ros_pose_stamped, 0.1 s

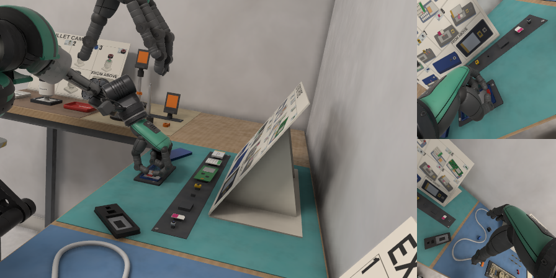R 480 -189 308, 0 0 -100, 100 0 0, 96, tips 15 -12 123, 21 106 124, 4 106 125, -13 107 122, -28 104 102. L 466 108 8, 1 0 -100, -100 8 -1, 2, tips 18 -34 106, 19 -58 108, 6 -44 64, -10 -41 58, -22 -41 52. Base. Camera 666 -713 359, -9 96 -27, 98 13 14
right_pose: {position: {x: 0.4802, y: -0.1889, z: 0.3075}, orientation: {x: -0.707, y: -0.707, z: 0.000, w: 0.000}}
right_gripper: {position: 0.0960}
right_thumb: {thumb_x: 0.0149, thumb_y: -0.0120, thumb_z: 0.1231}
right_index: {index_x: 0.0211, index_y: 0.1056, index_z: 0.1242}
right_middle: {middle_x: 0.0039, middle_y: 0.1063, middle_z: 0.1253}
right_ring: {ring_x: -0.0125, ring_y: 0.1067, ring_z: 0.1216}
right_little: {little_x: -0.0282, little_y: 0.1044, little_z: 0.1022}
left_pose: {position: {x: 0.4658, y: 0.1081, z: 0.0084}, orientation: {x: -0.677, y: 0.736, z: -0.002, w: 0.002}}
left_gripper: {position: 0.0025}
left_thumb: {thumb_x: 0.0179, thumb_y: -0.0337, thumb_z: 0.1062}
left_index: {index_x: 0.0189, index_y: -0.0578, index_z: 0.1075}
left_middle: {middle_x: 0.0064, middle_y: -0.0444, middle_z: 0.0644}
left_ring: {ring_x: -0.0104, ring_y: -0.0415, ring_z: 0.0577}
left_little: {little_x: -0.0218, little_y: -0.0415, little_z: 0.0524}
base: {forward: 0.0000, left: 0.0000, turn_left: 0.000}

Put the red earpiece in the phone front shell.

right_pose: {position: {x: 0.4804, y: -0.1888, z: 0.3075}, orientation: {x: -0.707, y: -0.707, z: 0.000, w: 0.000}}
left_pose: {position: {x: 0.4650, y: 0.1098, z: 0.0069}, orientation: {x: -0.680, y: 0.733, z: -0.002, w: 0.002}}
left_gripper: {position: 0.0000}
left_thumb: {thumb_x: 0.0183, thumb_y: -0.0373, thumb_z: 0.1042}
left_index: {index_x: 0.0195, index_y: -0.0538, index_z: 0.1055}
left_middle: {middle_x: 0.0064, middle_y: -0.0445, middle_z: 0.0644}
left_ring: {ring_x: -0.0106, ring_y: -0.0417, ring_z: 0.0574}
left_little: {little_x: -0.0213, little_y: -0.0415, little_z: 0.0526}
base: {forward: 0.0001, left: 0.0000, turn_left: 0.000}
